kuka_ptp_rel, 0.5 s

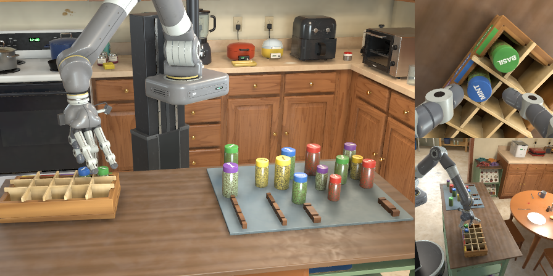R joints 53 37 -26 104 13 51 -104, 232 -520 124, 5 -1 -100, 100 -5 5, 46, tips 0 -36 176, 30 121 160, 0 33 178, -30 123 158. Torso joints 885. Base. Camera 1414 -1100 660, -69 63 -35, 67 74 0

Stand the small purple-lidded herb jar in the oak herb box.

PTP_REL {A1 -15.60, A2 -8.52, A3 -3.00, A4 10.01, A5 -1.47, A6 -2.75, A7 12.91}
GRIP(45.0)
SET_thumb({thumb_x 0.0, thumb_y 1.9, thumb_z -0.2})
